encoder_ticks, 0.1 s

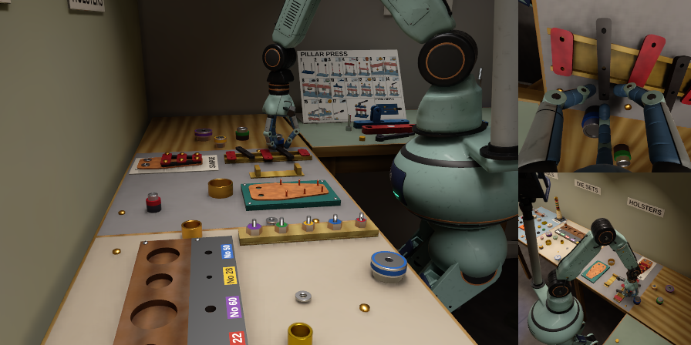R joints 21 28 118 6 26 -24, 379 -156 33, 0 0 -100, 100 -4 0, 30, tips 0 -23 147, 20 12 146, -20 11 146. Torso joints 272. Base. Camera 271 1074 379, 13 -93 -33, -99 -13 0
2288,2369,3395,2121,2344,1773,30,0,-23,147,20,12,146,-20,11,146,272,0,0,2048

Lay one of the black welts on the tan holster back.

2287,2380,3395,2123,2334,1773,31,0,-23,147,20,12,146,-20,12,146,272,0,0,2048
